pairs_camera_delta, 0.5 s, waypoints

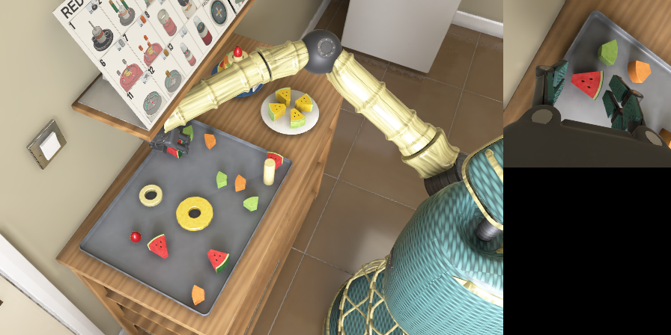R -235 -71 1390, 8 16 98, 98 16 -11, 72. Camera 2036, 1 -54 -84

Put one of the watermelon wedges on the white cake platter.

position x=+1 y=+2 z=+15
